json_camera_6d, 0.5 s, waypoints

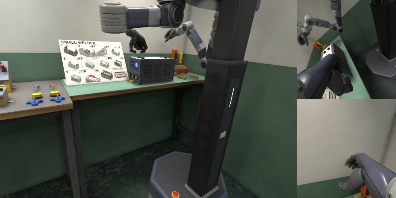R 148 -513 1381, -64 51 57, 5 -71 70, 58, tips 15 10 125, 21 83 125, 4 84 125, -13 84 122, -27 86 109. L -61 -261 940, -5 94 34, -83 14 -53, 16, tips 17 -25 106, 17 -69 107, 7 -43 74, -10 -41 66, -21 -39 60. Base. Camera 1104, 5 -94 -34
{"right": {"position": [0.148, -0.513, 1.381], "rotation": [-0.763, -0.481, -0.433, 0.052, -0.713, 0.700], "gripper": 0.058, "thumb": [0.015, 0.010, 0.125], "index": [0.021, 0.083, 0.125], "middle": [0.004, 0.084, 0.125], "ring": [-0.013, 0.084, 0.122], "little": [-0.027, 0.086, 0.109]}, "left": {"position": [-0.061, -0.261, 0.940], "rotation": [0.551, 0.307, -0.776, -0.833, 0.145, -0.534], "gripper": 0.016, "thumb": [0.017, -0.025, 0.106], "index": [0.017, -0.069, 0.107], "middle": [0.007, -0.043, 0.074], "ring": [-0.010, -0.041, 0.066], "little": [-0.021, -0.039, 0.060]}, "base": [0.000, 0.000, 0.000]}

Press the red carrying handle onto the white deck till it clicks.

{"right": {"position": [0.148, -0.518, 1.389], "rotation": [-0.789, -0.221, -0.573, -0.305, -0.668, 0.678], "gripper": 0.059, "thumb": [0.015, 0.010, 0.125], "index": [0.021, 0.083, 0.125], "middle": [0.004, 0.084, 0.125], "ring": [-0.013, 0.083, 0.122], "little": [-0.027, 0.086, 0.109]}, "left": {"position": [-0.061, -0.261, 0.940], "rotation": [0.551, 0.306, -0.776, -0.833, 0.144, -0.534], "gripper": 0.016, "thumb": [0.017, -0.025, 0.106], "index": [0.017, -0.069, 0.107], "middle": [0.007, -0.043, 0.074], "ring": [-0.010, -0.041, 0.065], "little": [-0.021, -0.039, 0.060]}, "base": [0.000, 0.000, 0.000]}
